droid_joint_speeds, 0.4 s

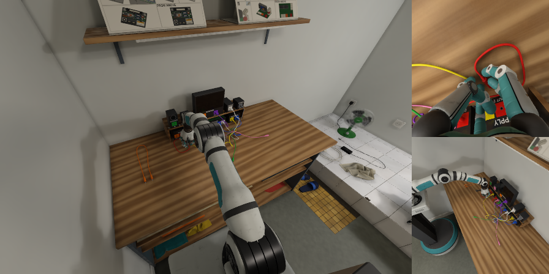R joints 5 70 50 3 54 -19, 804 -59 19, 12 3 -99, 97 21 12, 35, tips 0 28 100, 17 -6 147, 14 19 147, -14 19 147, -17 -6 147. Torso joints 683. Base. Camera 20 153 835, 67 -30 -68, -41 -91 0

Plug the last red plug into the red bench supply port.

[-0.01, 0.07, -0.13, -0.01, 0.09, 0.00, 0.78, 0.000, 0.000, 0.000, 0.000, 0.000, 0.000, 0.000, 0.000, 0.000, 0.000, 0.000, 0.000, 0.000, 0.000, 0.000, 0.000, 0.000, 0.000, 0.000]
